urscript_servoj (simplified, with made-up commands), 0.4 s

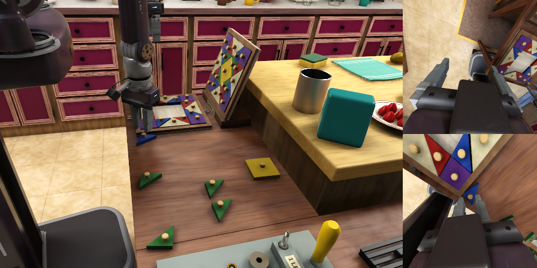R joints -17 17 73 89 -14 0 -9, 294 -116 53, 0 0 -100, 64 -77 0, 26. L joints 14 35 15 101 1 29 -14, 450 283 196, 1 0 -100, 0 -100 0, 94. Torso joints 788. Base. Camera 132 -820 502, 37 74 -55, 91 -42 5
right: servoj([-0.3033, 0.2966, 1.2821, 1.5498, -0.2444, 0.0083, -0.1488])
right: rq_move(184)
left: servoj([0.2393, 0.6023, 0.2617, 1.7605, 0.0102, 0.5062, -0.2488])
left: rq_move(0)
set_torso([0.788])
set_base([0.000, 0.000, 0.0000])

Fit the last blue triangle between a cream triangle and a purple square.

right: servoj([-0.3006, 0.3069, 1.2939, 1.5304, -0.2457, 0.0022, -0.1500])
left: servoj([0.2393, 0.6014, 0.2621, 1.7608, 0.0099, 0.5062, -0.2486])
set_base([0.000, 0.000, 0.0001])
